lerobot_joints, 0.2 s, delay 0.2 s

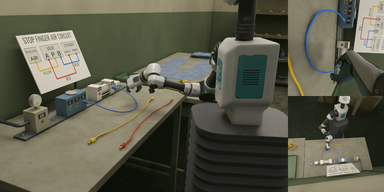R joints 1 44 113 3 -69 -10, 462 -508 81, 11 -72 -69, 98 19 -4, 15, tips 15 26 124, 15 68 126, 6 44 74, -10 40 66, -22 39 60. Torso joints 333. Base. Camera 296 1010 557, 6 -95 -31, -100 -7 3
{"j1.pos": 1.2, "j2.pos": 44.0, "j3.pos": 113.0, "j4.pos": 3.3, "j5.pos": -69.4, "j6.pos": -9.6, "grip.pos": 15, "thumb_x.pos": 15.5, "thumb_y.pos": 26.0, "thumb_z.pos": 124.2, "index_x.pos": 15.0, "index_y.pos": 67.7, "index_z.pos": 125.9, "middle_x.pos": 6.3, "middle_y.pos": 43.6, "middle_z.pos": 74.2, "ring_x.pos": -10.1, "ring_y.pos": 40.1, "ring_z.pos": 66.0, "little_x.pos": -21.7, "little_y.pos": 38.8, "little_z.pos": 59.5, "t1.pos": 332.5, "forward.pos": 0.0, "left.pos": 0.0, "turn_left.pos": 0.0}

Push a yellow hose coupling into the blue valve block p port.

{"j1.pos": -3.8, "j2.pos": 46.6, "j3.pos": 112.5, "j4.pos": -5.7, "j5.pos": -78.6, "j6.pos": 7.2, "grip.pos": 15, "thumb_x.pos": 15.8, "thumb_y.pos": 26.7, "thumb_z.pos": 124.5, "index_x.pos": 14.8, "index_y.pos": 67.4, "index_z.pos": 125.8, "middle_x.pos": 6.3, "middle_y.pos": 43.8, "middle_z.pos": 74.3, "ring_x.pos": -10.2, "ring_y.pos": 40.4, "ring_z.pos": 65.4, "little_x.pos": -21.4, "little_y.pos": 38.7, "little_z.pos": 59.6, "t1.pos": 332.5, "forward.pos": 0.0, "left.pos": -0.1, "turn_left.pos": 0.0}
